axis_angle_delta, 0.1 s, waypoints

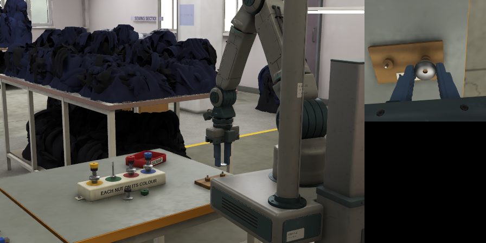R 431 17 886, 0 -1 -100, 18 -98 1, 30. Base. Camera -987 896 1373, 87 -45 -21, -46 -89 0

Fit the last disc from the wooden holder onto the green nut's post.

position: 0.4 2.3 4.4; rotation: -0.83 -0.53 0.19 0.2; gripper: 0.0
base: 0.0 0.0 0.0
